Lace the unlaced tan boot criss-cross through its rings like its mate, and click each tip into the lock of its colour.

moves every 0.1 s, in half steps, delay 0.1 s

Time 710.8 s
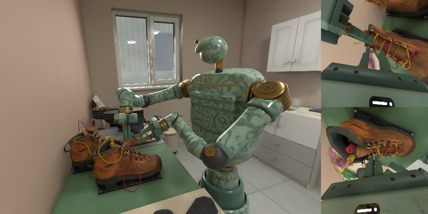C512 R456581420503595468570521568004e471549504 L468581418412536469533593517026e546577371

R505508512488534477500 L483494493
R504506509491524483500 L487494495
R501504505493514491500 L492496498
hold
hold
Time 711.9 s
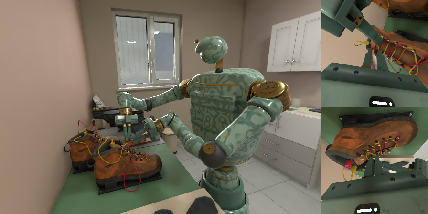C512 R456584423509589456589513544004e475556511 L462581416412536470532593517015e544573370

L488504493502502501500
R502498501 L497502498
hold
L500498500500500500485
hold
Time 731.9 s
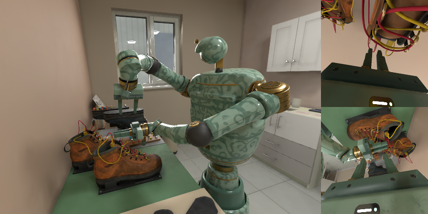C512 R464540407484591539405497469050e488488458 L444571417405501468532500405014e534557373

R506468517502502501500 L574458516499500502540
R504482509 L578452514499500502526
L573454513
L557464510
L539476509e505510503
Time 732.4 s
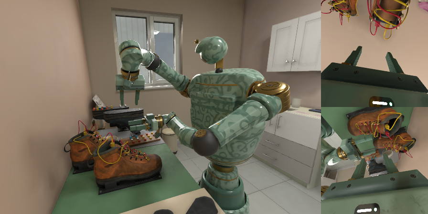C512 R465534410484591539405497469050e489485459 L461562420405501469531500405070e537562369

L520486505
hold
hold
hold
hold
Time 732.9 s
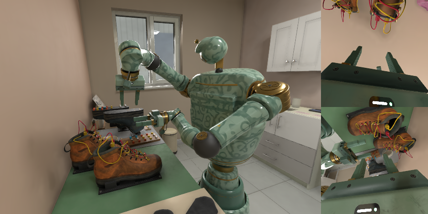C512 R465534410484591539405497469050e489485459 L466559421405501469531500405070e538564369

hold
hold
hold
hold
hold
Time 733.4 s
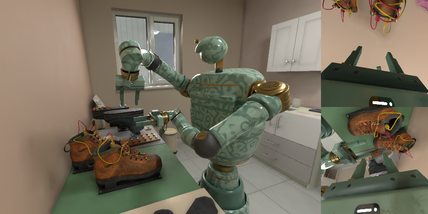C512 R465534410484591539405497469050e489485459 L466559421405501469531500405070e538564369

done
